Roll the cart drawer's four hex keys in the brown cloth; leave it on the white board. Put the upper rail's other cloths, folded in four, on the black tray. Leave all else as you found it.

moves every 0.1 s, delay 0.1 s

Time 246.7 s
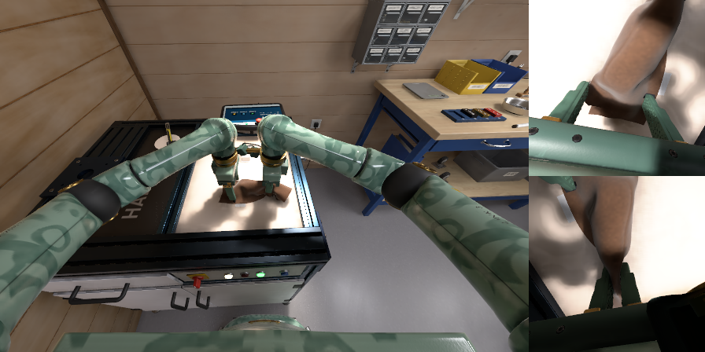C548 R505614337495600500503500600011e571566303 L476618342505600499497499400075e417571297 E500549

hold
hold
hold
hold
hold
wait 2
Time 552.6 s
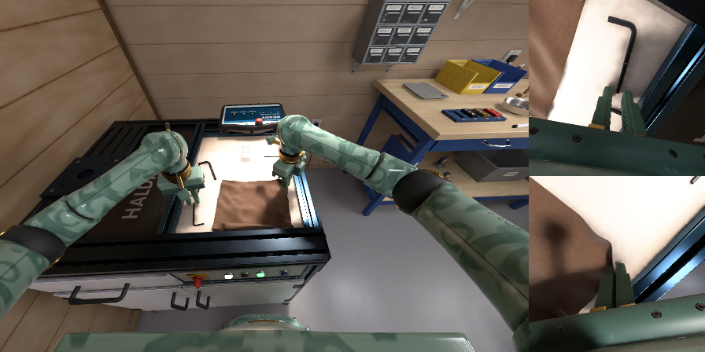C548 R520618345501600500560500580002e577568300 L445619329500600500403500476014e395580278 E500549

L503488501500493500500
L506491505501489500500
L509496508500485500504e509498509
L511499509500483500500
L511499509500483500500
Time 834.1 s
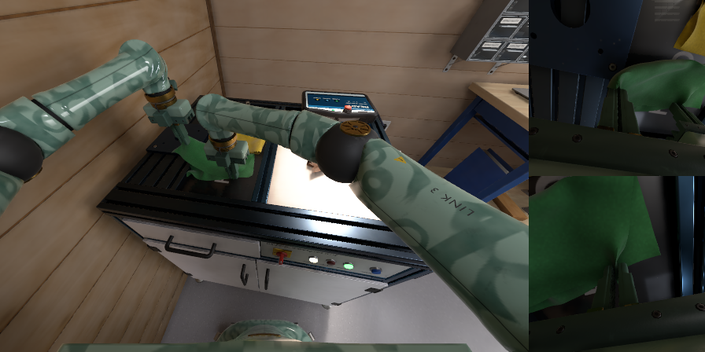C548 R477606344506600500598494479002e533544302 L440586362508600500598492483002e403542298 E500549

R499499500501500501504
hold
R500499500500500501495
R499499499
hold
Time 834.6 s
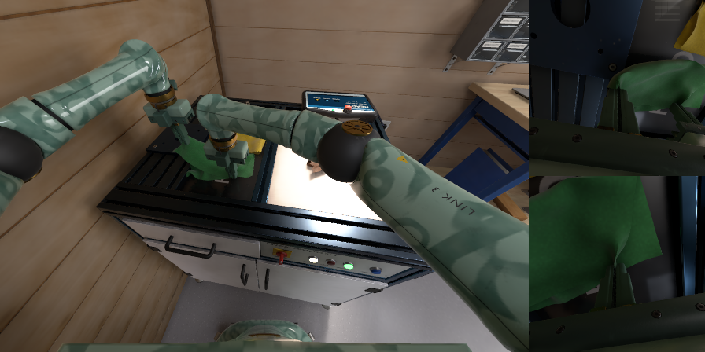C548 R477605344504600501598496479002e533544302 L440586362509600500598492483002e403542298 E500549

hold
R500499500
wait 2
R501495499501500502500
R501490499501500504500
R502488499501500505500
R502488499501500505500
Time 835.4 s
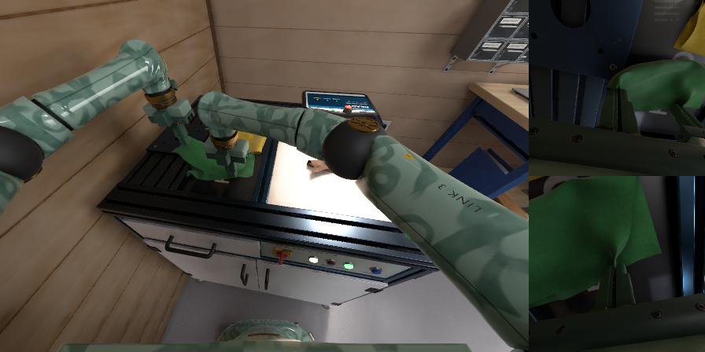C548 R477603344501600502598499479002e536543303 L440586362509600500598492483002e403542298 E500549

R502489499501500504500
R502490498500500504500
R501493499500500503500
hold
hold
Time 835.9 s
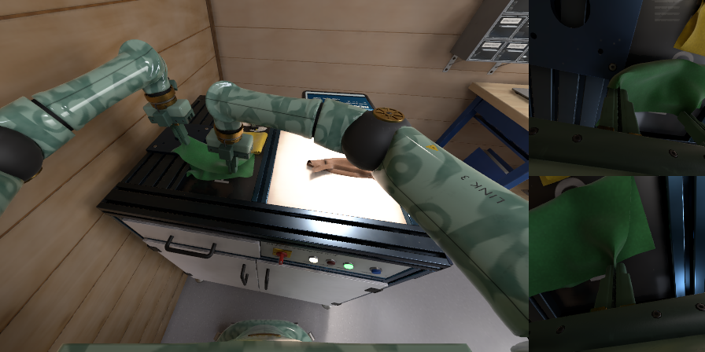C548 R477598344494600503598507479002e544541305 L440586362509600500598492483002e403542298 E500549

hold
R503489499 L502494497
R506479499500499501500 L504489494500500499500
R507475499500499502500 L505488492
R507476498500499502500 L505488492
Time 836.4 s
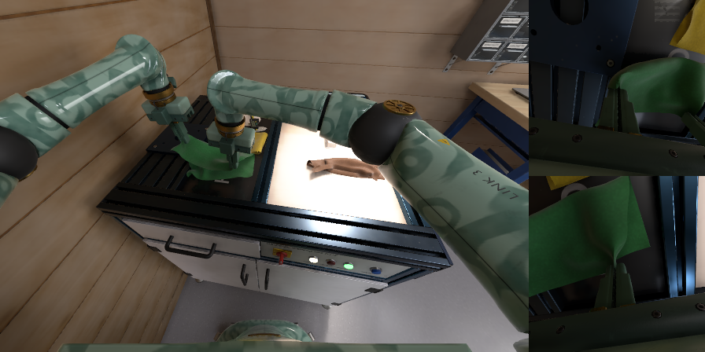C548 R479592344492600503598508480002e546538306 L441583361509600500598491483002e402541298 E500549

R507476499500499501500 L504488493499500499500
R507476499500499501500 L504488494499500498500
R507476498500499501500 L505488493
R507476499500499501500 L505488493
R507477499500499501500 L505488493500500499500
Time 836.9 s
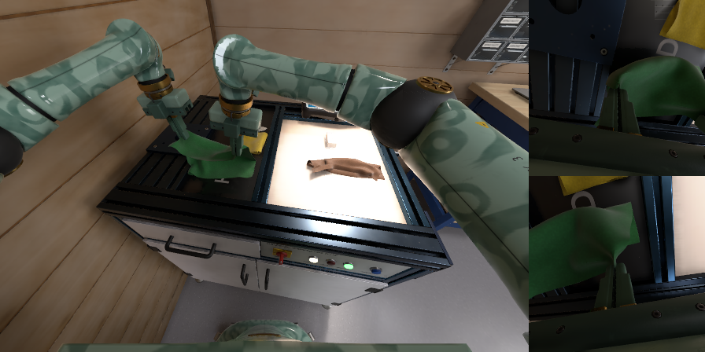C548 R483579343490599504598511482002e552531306 L444577357511599500598489483002e400537297 E500549

R507477499500499501500 L505488493
R508477497500499501500 L505486492500500498500
R508477494500500502500 L506485490
R508478493 L507485490499500499500
R509478493500500501500 L508485490499500499500
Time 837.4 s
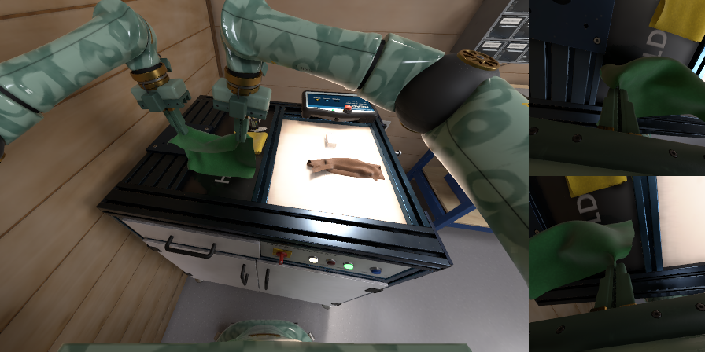C548 R487567342487599504598514483002e557524306 L446570353513599500598487483002e398533295 E500549

R509478493 L507486490
R508478493500500501500 L507485489500500499500
R508478493 L507485489500500498500
R508478493500500501500 L507485490
R508478493 L507486490499500498500
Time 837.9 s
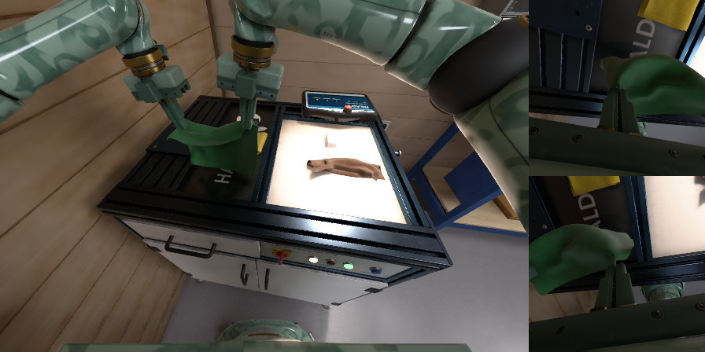C548 R491555338485599505597515483002e563517305 L450562347515599500597485483002e397528294 E500549

R509478494500500501500 L507485490
R508478493500500502500 L506485490
R508479493 L506486490500500499500
R505487496 L504492494
L501497498
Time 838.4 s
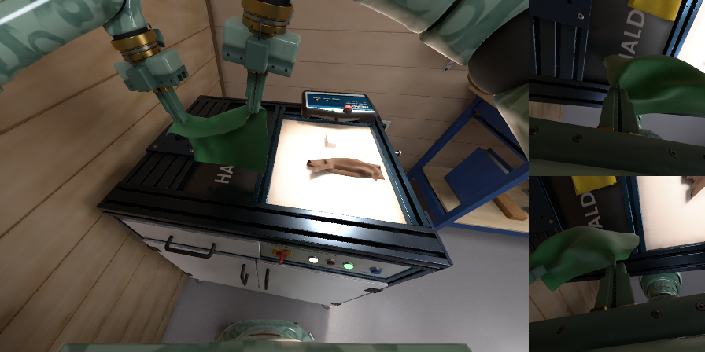C548 R496543335483598505597518483002e568509302 L454554342517599499597483483002e397523293 E500549

hold
hold
hold
hold
hold
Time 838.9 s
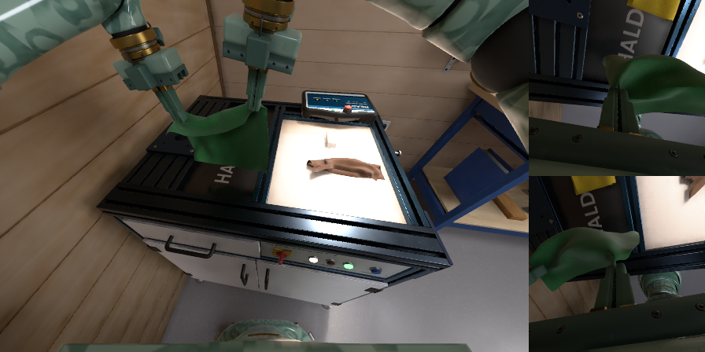C548 R496543335483598505597517483002e568509302 L454554342517599499597483483002e397523293 E500549

hold
hold
hold
hold
hold
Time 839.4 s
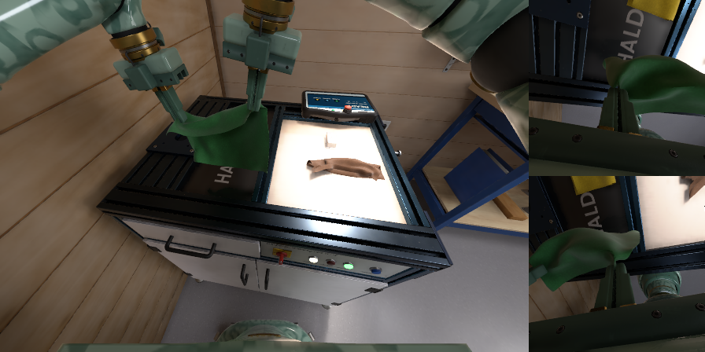C548 R496543335483598505597517483002e568509302 L454554342517599499597483483002e397523293 E500549

hold
hold
hold
hold
hold
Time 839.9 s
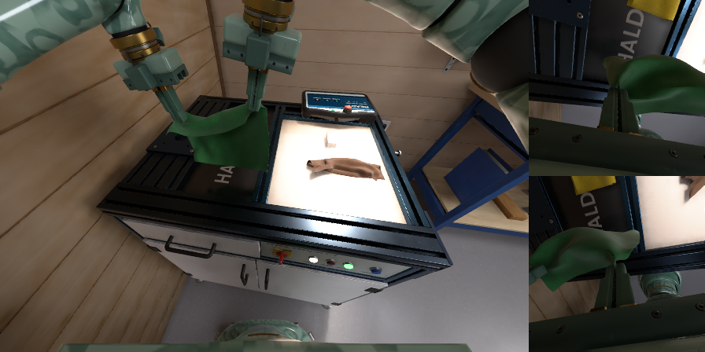C548 R496543335483598505597517483002e568509302 L454554342517599499597483483002e397523293 E500549

hold
hold
hold
R500507498 L500507498
R500514497 L500514497
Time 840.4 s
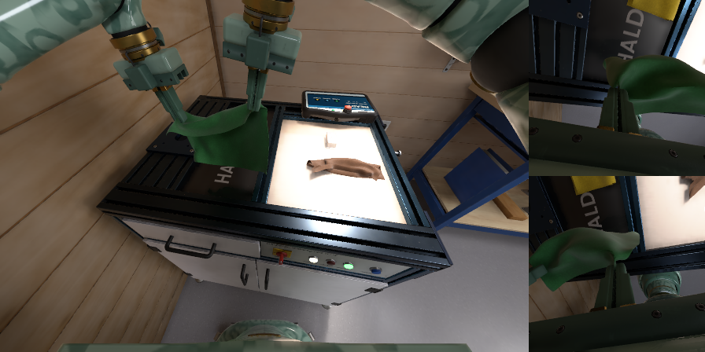C548 R496543335483598505597517483002e568509302 L454554342517599499597483483002e397523293 E500549

R500516497 L500516497
R500516498 L500516498
R500514500 L500514500
R501512503 L501512503
R501512505e500513504 L501512505
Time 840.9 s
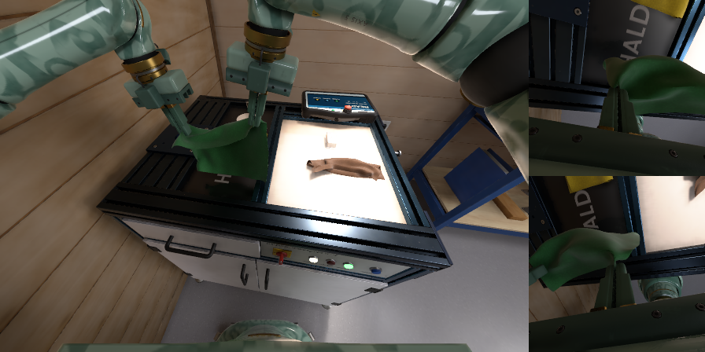C548 R496552335483598505597517483002e570514303 L454563342517599499597483483002e395528293 E500549

R501512506 L501512506
R501511508 L501511508
R502511510 L502510510
R502511510 L503511510
R502512511 L502512511
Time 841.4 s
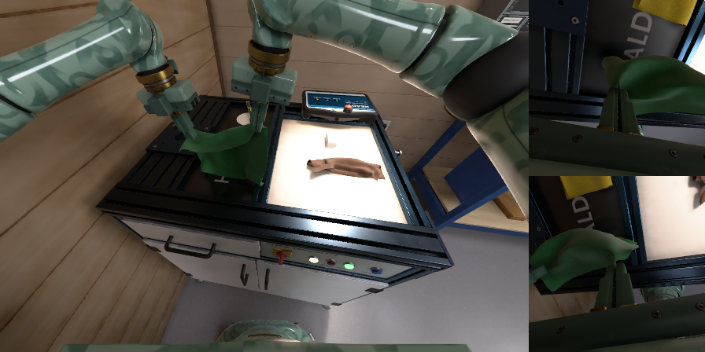C548 R497558338483598504597517483002e570519305 L455569346517598499597483483002e397532295 E500549

R502512512 L502512512
R502512512 L502513513
R503513513 L502513513
R503513513 L503513512
R502513513 L502513513
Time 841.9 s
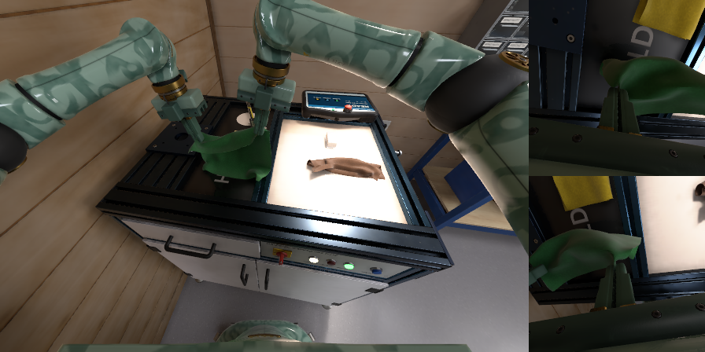C548 R498565345483599504597517483002e568524306 L456576353517598498597483483002e402536298 E500549

R502512513 L502513513
R502513513 L502513513
R502513513 L503513512
R503513513 L503513512
R503512512 L502511512
